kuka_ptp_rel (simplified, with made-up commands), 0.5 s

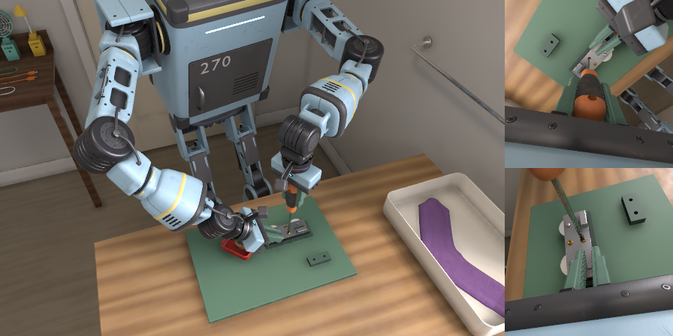R joints 97 33 -129 86 -1 16 -109, 490 -88 46, 14 75 -65, 98 -19 0, 10. L joints 99 1 -92 71 -96 86 -2, 493 -49 185, -1 0 -100, -95 -31 1, 31. Torso joints 481. Base. Camera 993 -451 942, -61 35 -72, 51 86 -1

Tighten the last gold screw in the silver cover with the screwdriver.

R: PTP_REL {A1 -0.02, A2 -0.02, A3 0.01, A4 -0.09, A5 0.00, A6 0.08, A7 0.01}
R: GRIP(0.0)
L: PTP_REL {A1 -0.37, A2 -0.25, A3 -0.17, A4 -0.38, A5 -0.33, A6 0.02, A7 7.30}
L: GRIP(0.2)
